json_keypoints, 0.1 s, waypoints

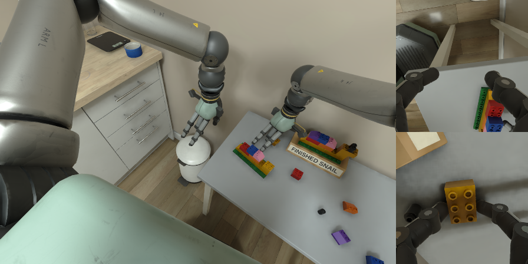R 649 -85 23, -3 2 -100, -85 53 3, 30, tips 0 -24 145, 23 103 129, 0 23 146, -23 99 132. L 512 169 117, 0 -1 -100, 91 -41 0, 53, tips 0 36 145, 23 -102 129, 0 -34 146, -23 -103 129. Base. Camera 124 32 624, 55 26 -80, 42 -91 0
{"right": {"points": [652.8, -87.4, 143.3, 670.6, -98.3, 22.6, 628.3, -71.8, 24.3], "thumb": [0.0, -24.2, 145.2], "index": [23.0, 102.9, 128.8], "middle": [0.0, 23.4, 146.5], "ring": [-23.0, 99.4, 132.0]}, "left": {"points": [512.0, 170.1, 237.3, 545.1, 154.2, 117.4, 478.8, 184.3, 117.2], "thumb": [0.0, 36.1, 145.1], "index": [23.0, -102.4, 129.0], "middle": [0.0, -34.4, 146.3], "ring": [-23.0, -102.7, 129.2]}, "base": [0.0, 0.0, 0.000]}

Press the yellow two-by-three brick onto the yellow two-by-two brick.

{"right": {"points": [653.0, -89.0, 144.2, 663.7, -94.3, 23.6, 634.7, -76.6, 25.1], "thumb": [0.0, -19.8, 145.2], "middle": [0.0, 19.9, 146.4], "ring": [-23.0, 103.3, 128.3]}, "left": {"points": [511.8, 169.4, 237.4, 545.4, 153.5, 117.4, 478.1, 184.1, 117.3], "thumb": [0.0, 37.0, 145.0], "index": [23.0, -101.9, 129.7], "middle": [0.0, -35.5, 146.3], "ring": [-23.0, -102.7, 129.4]}, "base": [-0.1, -0.1, 0.000]}
